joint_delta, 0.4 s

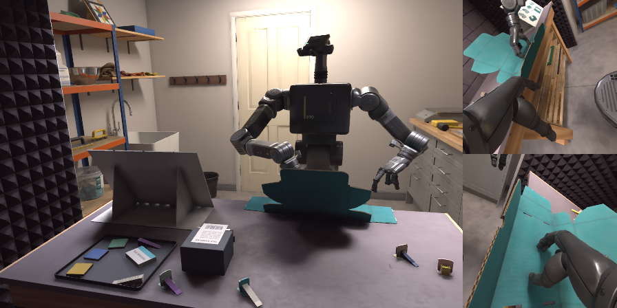R joints 55 22 -64 79 72 -59 -26, 504 -7 917, 1 0 -100, 33 94 1, 57, tips 14 11 124, 23 83 125, 7 83 125, -10 40 66, -21 39 59. L joints -16 42 15 124 74 -77 -41, 303 286 932, 5 -7 -100, -57 82 -9, 96, tips 15 12 123, 24 -103 125, 6 -106 125, -10 -40 66, -21 -39 60. Torso joints 390. Base. Camera 1679 75 1414, -92 -30 -24, -30 95 -4

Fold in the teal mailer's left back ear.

R491496498485499507486501t500500501i500500500m500503501r500500500l500500499 L502500499499500500500500t501500500i500498499m500500501r500500500l501500500
